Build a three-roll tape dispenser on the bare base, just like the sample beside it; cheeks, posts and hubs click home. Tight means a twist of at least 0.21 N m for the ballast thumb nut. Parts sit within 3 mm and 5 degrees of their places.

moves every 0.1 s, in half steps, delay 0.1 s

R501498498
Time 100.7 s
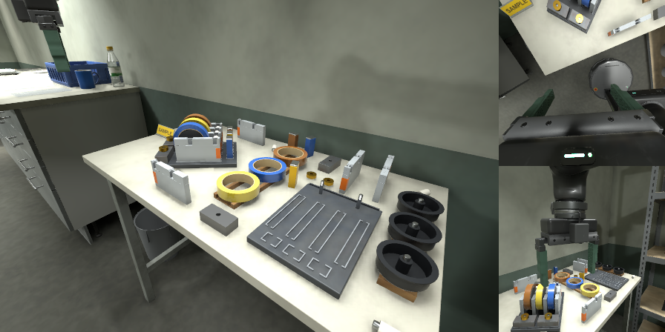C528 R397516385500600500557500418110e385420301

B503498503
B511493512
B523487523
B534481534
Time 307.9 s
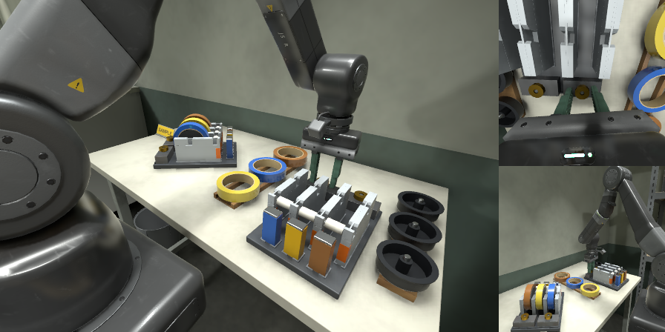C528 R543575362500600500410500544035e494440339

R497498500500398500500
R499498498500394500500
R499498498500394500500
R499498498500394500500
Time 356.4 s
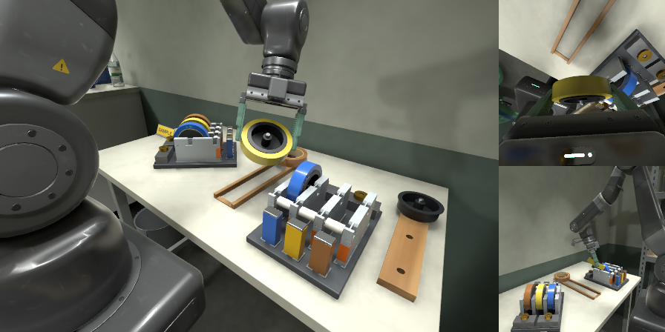C528 R512546355481595475598521505102e471425325

R559438465555470532500
R556438465553468536500
R555440463551466537500
R554446461548466539500
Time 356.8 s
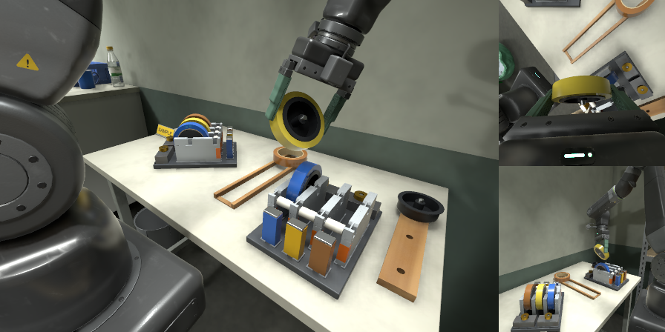C528 R524533347459591508586535537102e480425315

R547468463543466538500
R539494469536470533500
R526526478525478524500
R514548485515486514500
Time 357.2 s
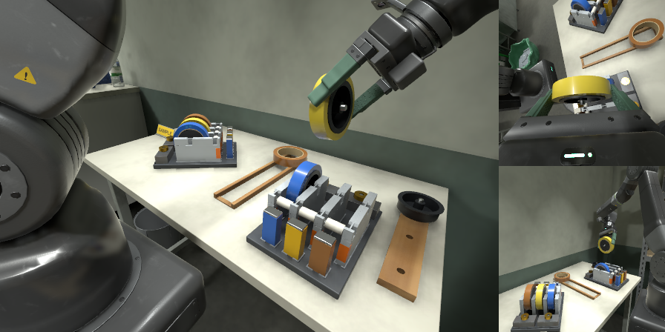C528 R535528340434573521564539566102e499434314

R504562492507492507500
R499566496
R497562500
R497556500
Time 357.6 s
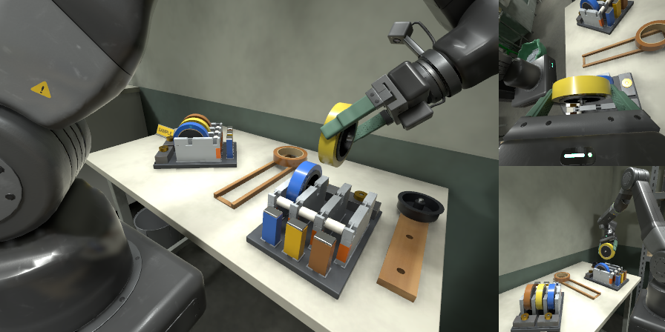C528 R536541338430568521559539571102e508441317

R497542500
R497526500
R497512500
hold
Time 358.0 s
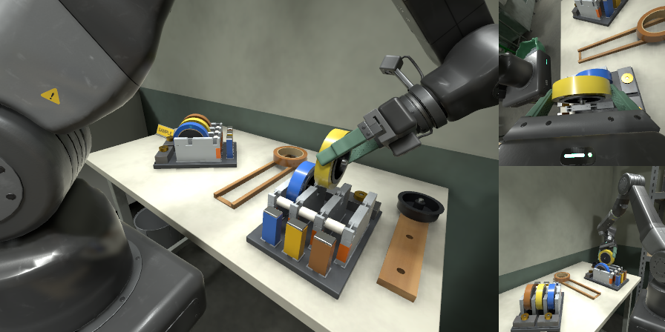C528 R536550339430568521559539571102e511443318

hold
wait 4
R496496501
hold
R497498500
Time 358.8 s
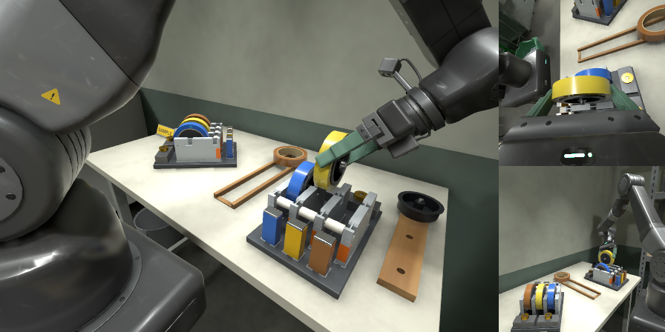C528 R536550339430568520559539571102e511443318

hold
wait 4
R497502500
R496508501
R496516501
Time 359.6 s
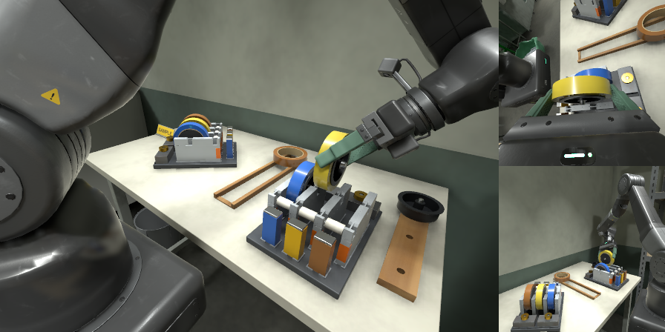C528 R536550339430568520559539571102e512444318

R497522500
R497528500
R497532500
R497532500
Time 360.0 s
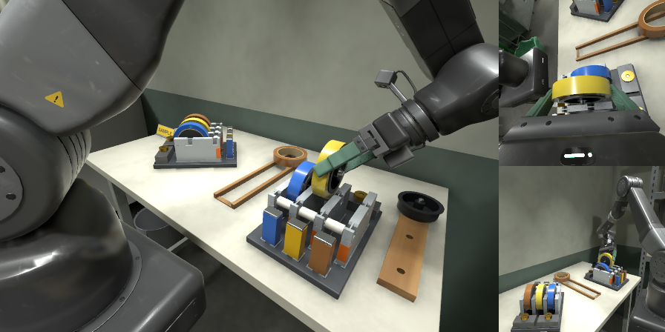C528 R536556339430568520559539571102e515447320

R499530498
R499526498
R497520500
R497516500500500500500
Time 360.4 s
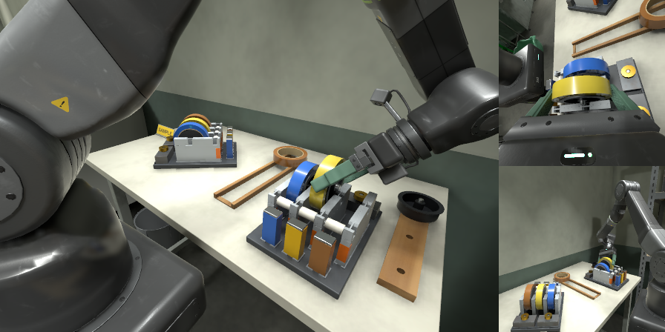C528 R536563339430568520559539571102e518450321

R497518500
R499520498
R497518500
R497512500
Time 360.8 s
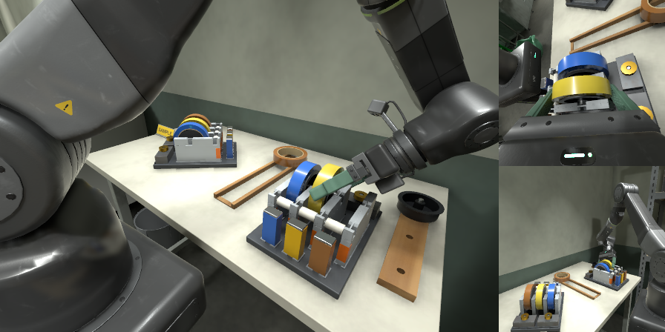C528 R536567339430568520559539571102e520453322

R497508500
hold
hold
hold
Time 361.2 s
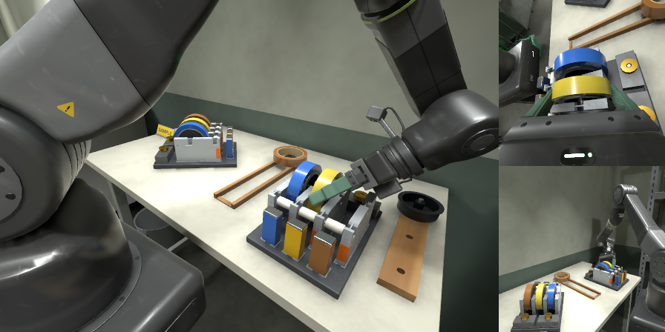C528 R535568339430568520559539571102e521453322

R497502500500500500510
hold
hold
hold
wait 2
